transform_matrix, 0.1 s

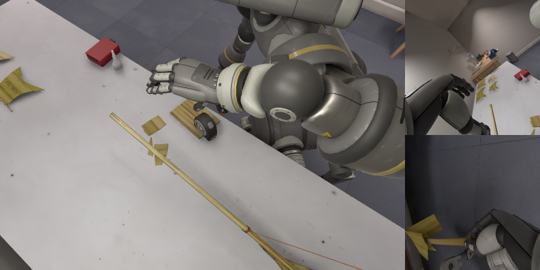R 350 -209 283, -7 100 -5, 22 -4 -97, 0, tips 13 34 104, 18 42 105, 3 41 105, -10 38 102, -23 40 92. L 572 272 1092, 38 -26 -89, -74 50 -45, 66, tips 12 0 104, 18 -79 105, 4 -78 106, -11 -79 102, -23 -80 90. Camera 578 566 1466, -8 -48 -87, -99 14 1
right matrix: 0.972 0.223 -0.069 0.350 0.079 -0.038 0.996 -0.209 0.219 -0.974 -0.054 0.283; gripper: 0.000; thumb: 0.013 0.034 0.104; index: 0.018 0.042 0.105; middle: 0.003 0.041 0.105; ring: -0.010 0.038 0.102; little: -0.023 0.040 0.092
left matrix: -0.558 -0.740 0.375 0.572 -0.830 0.496 -0.257 0.272 0.004 -0.454 -0.891 1.092; gripper: 0.066; thumb: 0.012 0.000 0.104; index: 0.018 -0.079 0.105; middle: 0.004 -0.078 0.106; ring: -0.011 -0.079 0.102; little: -0.023 -0.080 0.090

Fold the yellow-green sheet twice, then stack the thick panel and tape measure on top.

right matrix: 0.972 0.226 -0.070 0.349 0.076 -0.017 0.997 -0.209 0.224 -0.974 -0.034 0.289; thumb: 0.016 0.065 0.085; index: 0.014 0.018 0.088; middle: 0.005 0.026 0.095
left matrix: -0.558 -0.740 0.375 0.572 -0.830 0.496 -0.256 0.272 0.004 -0.454 -0.891 1.092
